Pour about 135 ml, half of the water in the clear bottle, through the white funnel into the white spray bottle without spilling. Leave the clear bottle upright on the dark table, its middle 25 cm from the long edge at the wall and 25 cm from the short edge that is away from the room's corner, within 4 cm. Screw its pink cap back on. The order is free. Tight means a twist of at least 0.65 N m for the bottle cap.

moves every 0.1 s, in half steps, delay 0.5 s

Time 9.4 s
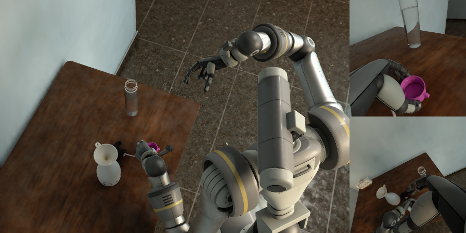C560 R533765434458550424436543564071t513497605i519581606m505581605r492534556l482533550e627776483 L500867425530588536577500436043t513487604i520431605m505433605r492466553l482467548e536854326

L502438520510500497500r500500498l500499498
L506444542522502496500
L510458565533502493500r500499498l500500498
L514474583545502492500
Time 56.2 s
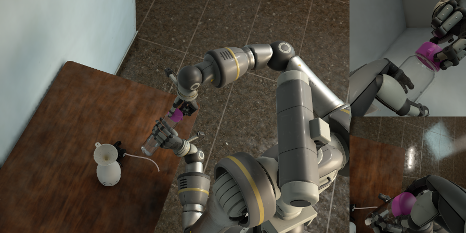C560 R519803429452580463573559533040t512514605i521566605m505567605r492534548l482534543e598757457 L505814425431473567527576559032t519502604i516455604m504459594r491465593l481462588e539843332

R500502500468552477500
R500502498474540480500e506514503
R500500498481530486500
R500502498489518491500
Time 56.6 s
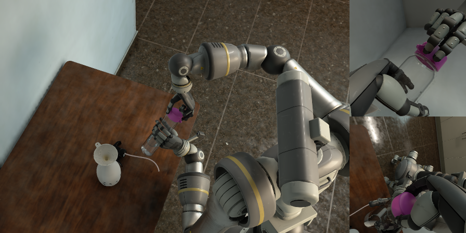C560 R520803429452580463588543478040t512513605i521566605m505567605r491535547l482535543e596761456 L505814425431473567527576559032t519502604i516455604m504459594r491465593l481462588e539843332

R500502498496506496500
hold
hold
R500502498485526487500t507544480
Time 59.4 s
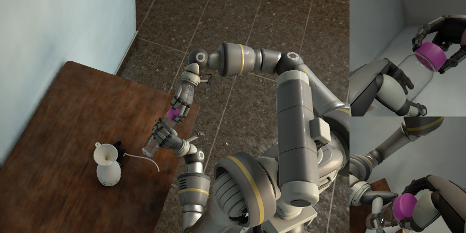C560 R520804428453580462501457410038t502514603i523563605m505567605r491536547l482535542e615778465 L505814426432475569530576557028t517499604i516455604m504462593r491468591l481464588e538843331

Rm499500500
Rt503499500m499501500
Ri500501500m499501500
Rt503498500i500503500m499503500
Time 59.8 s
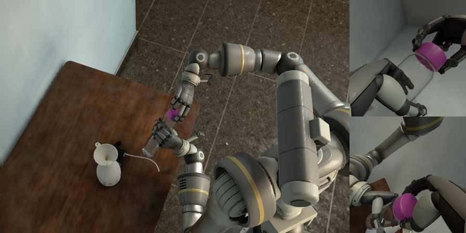C560 R520804428453580462500457410039t501514603i522563605m506568605r491536547l482535542e615778465 L505814426432475569530576557028t517499604i516455604m504462593r491468591l481464588e538843331

Rt506495500i499507500m498507500r500500501l500499502
Rt510491501i499511500m498512500r500499503
Rt508492501i498511500m498517500r500498506l500498505
Rt505492501i498510500m497521499l500500503
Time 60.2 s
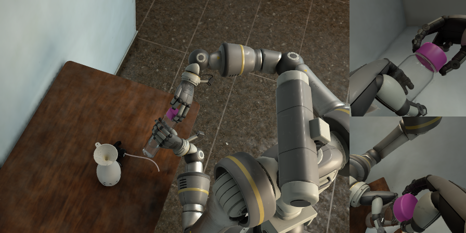C560 R520804429453580462498456410043t500511603i523565605m506569605r491536547l482535542e615778465 L504814426431474567528576559028t517499604i516455604m504462593r491468591l481464587e539843332

Rt503496501i498505500m497515499r500500503l500500502
R500498500i499501500m500501500r500500502l501500501
R506490503t501500500m502493501r500500502
R513480509i500499500m502491501l500500501
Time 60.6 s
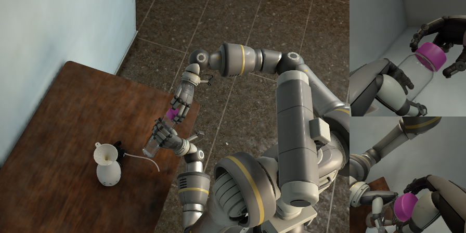C560 R520804429453580462498456410061t509503604i522575605m506578605r492534550l482534545e616778465 L505813426431474567528576559028t517499604i516455604m504462593r491468591l481464587e539843332

R524466518i500499500m501494500r500500502l500500501
R536456523m500496500l500500501 L498500500
R556458525m500497500l500500501 L491500509502500498500
R572464524m500497500l500500501 L480502518503500494500
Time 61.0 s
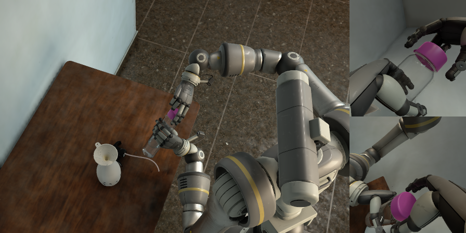C560 R520803429452580463498457410072t512499604i520579605m504588605r492534554l482533548e616777465 L505814426431473567527576559028t517499604i516455604m504462593r491468591l481463588e539843332

R582472523m500497500 L461506536507500489500
R584478520 L444510549511500487500
R566486516m500499500l501500501 L431512560513500485500
R543492510 L424512567512500481500
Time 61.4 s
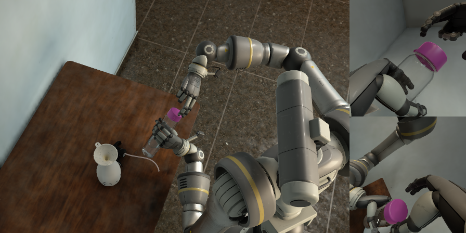C560 R528794433452580463498457410068t512500604i520579605m505581605r492534555l482533549e624773469 L504814426430473566527576559028t517499604i516455604m504462593r491468591l481463588e539843333

R520496504 L420514568514498479500e480488588
R506498501 L420514566514498481500
L417514558514500481500e467474577
L414518546514500479500e460470566
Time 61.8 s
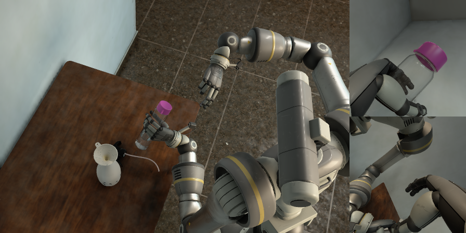C560 R545789438452580463498457410066t512500604i520579605m505579605r492534556l482533550e641771472 L492816436428474564534568565028t517499604i516455604m504462593r491468591l481463588e537844346

L409520532514500479500e463470556
L405524521516500478500
L403524513516498478500
L407526511514500479500
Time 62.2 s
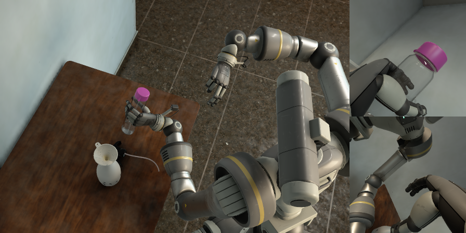C560 R548789439452580463498457410066t512500604i520579605m505579605r492534556l482533550e644771472 L474819451424478561543554573028t516499604i516455604m504462593r491468591l481463588e531840365

L423526509510500483500
L442526505507500487500
L468520503505500491500
L486514499
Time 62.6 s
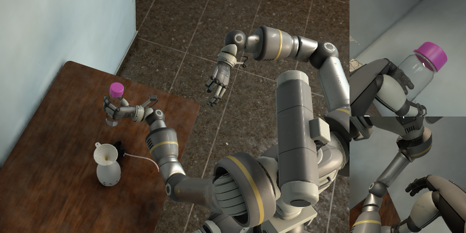C560 R548789438452580463498457410066t512500604i520579605m505579605r492534556l482533550e643771472 L453825456420483558549537579028t516499604i516455604m504462593r491467591l481463588e524833377

L496508500
hold
hold
hold
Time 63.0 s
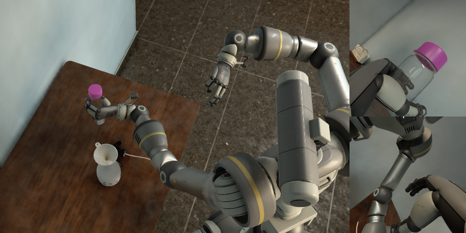C560 R548789439452580463498457410066t512500604i520579605m505579605r492534556l482533550e643771472 L439830457419486557552527581028t516499604i516455604m504462593r491467591l481463588e520827384

hold
L500506500502500500500
L498514500504502500500
L498520502504504500500
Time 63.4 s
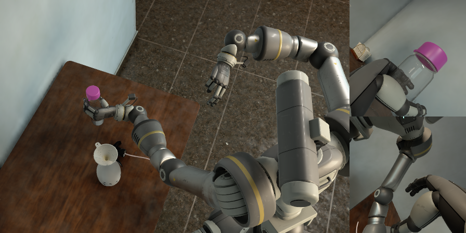C560 R548789438452580463498457410066t512500604i520579605m505579605r492534556l482533550e643771472 L439831457419487557552526581028t516499604i516455604m504462593r491467591l481463588e520826385

L498524502504504502500
L500524500
L500520500502500500500
L500512500
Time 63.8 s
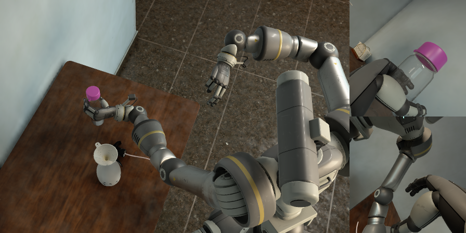C560 R548789438452580463498457410066t512500604i520579605m505579605r492534556l482533550e643771472 L439833457419486557553525581028t516499604i516455604m504462593r491467591l481463588e520826386

L500506500
hold
hold
Lt493504500i500499500m499494507r499494506l502491504
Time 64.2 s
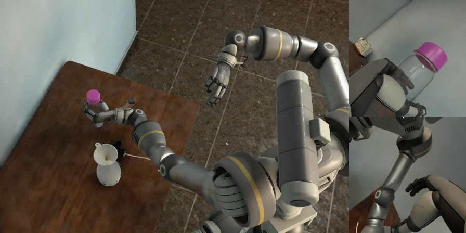C560 R548789438452580463498457410066t512500604i520579605m505579605r492534556l482533550e643771472 L439838458420484558554524581028t516499604i516455604m504462593r491467591l481463588e520824389

Lt491517496i499492500m499486508r499485509l502484504
Lt492519494i498489501r499484509l502484504
Lt494519492i497482503m499485506r500483507l502483502
Lt497512493i497482502m499483506r500482505l501483500
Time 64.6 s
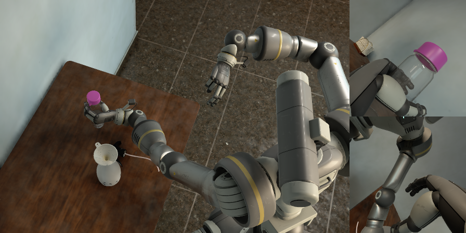C560 R548789438452580463498457410066t512500604i520579605m505579605r492534556l482533550e643771472 L439839458420484558554523581028t516499604i516455604m504462593r491467591l481463588e520823390

Lt497508495i498481500m500482504r500482503l501483499
Lt497506494i499481497m500483502r499481502l500483498
Lt499500500i500481497m500485500r499481500l500486497
Lt501494504i502490499m500483499r499481498l499485495
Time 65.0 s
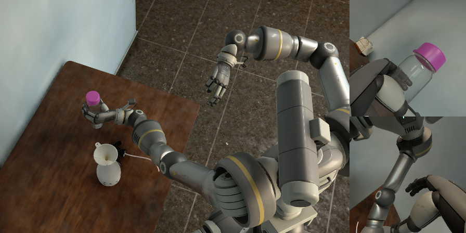C560 R548789438452580463498457410066t512500604i520579605m505579605r492534556l482533550e643771472 L439839458420484558554523581062t508519599i514441606m503447602r490450602l481446593e520823390

Lt502491507i504496500m501485499r499485497l499487494
Lt502492505i504498500m501490499
Li503498500l498494497
Ll498496498
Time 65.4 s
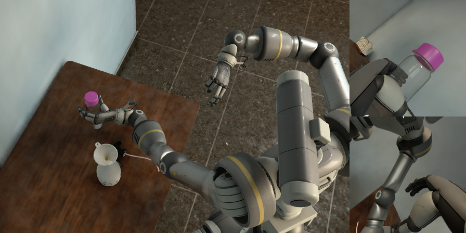C560 R548789438452580463498457410066t512500604i520579605m505579605r492534556l482533550e643771472 L439839458420484558554523581081t504527593i512417605m502425606r490425605l480426591e520823390

L506500497i501500500l498497498
L515500493
L527500484
L538498476l499498499
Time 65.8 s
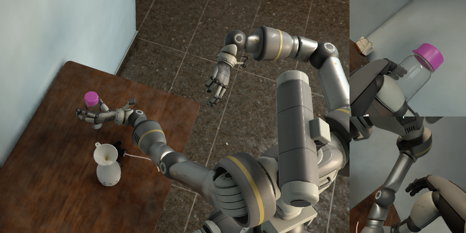C560 R548789438452580463498457410066t512500604i520579605m505579605r492534556l482533550e643771472 L439839458420484558554523581081t507516600i516411604m503411605r489410602l479415587e520823390

L549494469e518542436
L557488463
L560482458
L558480459
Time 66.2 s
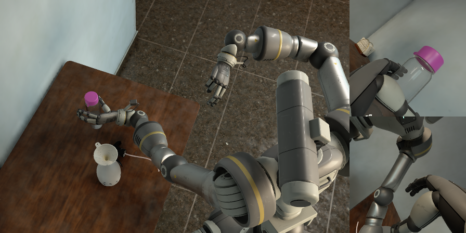C560 R548789438452580463498457410066t512500604i520579605m505579605r492534556l482533550e643771472 L442839456420484558554523581081t507517600i517411604m503410605r489410602l478415587e522827385

L545482468
L528488479
L513494491
hold
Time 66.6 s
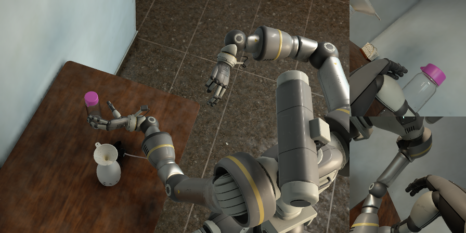C560 R548789438452580463498457410066t512500604i520579605m505579605r492534556l482533550e643771472 L454836448420484558554523581081t507517600i517411604m503410605r489410602l477412586e527837370

L500500500
hold
hold
hold
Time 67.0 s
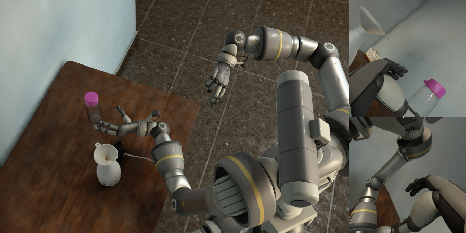C560 R548789438452580463498457410066t512500604i520579605m505579605r492534556l482533550e643771472 L461834443420484558554523581081t507517600i517411604m503410605r489410602l477412586e531840363

hold
hold
hold
hold
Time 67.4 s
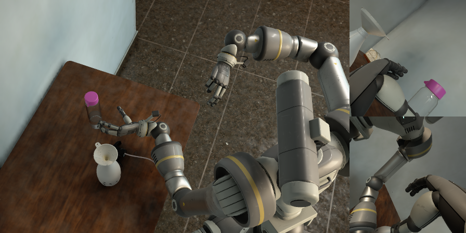C560 R548789438452580463498457410066t512500604i520579605m505579605r492534556l482533550e643771472 L461834443420484558554523581081t507517600i517411604m503410605r489410602l477412586e531840363

hold
hold
hold
hold
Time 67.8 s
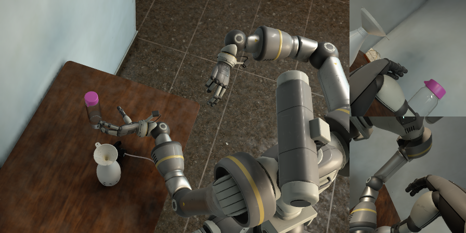C560 R548789438452580463498457410066t512500604i520579605m505579605r492534556l482533550e643771472 L461834443420484558554523581081t507517600i517411604m503410605r489410602l477412586e531840363

hold
hold
hold
hold
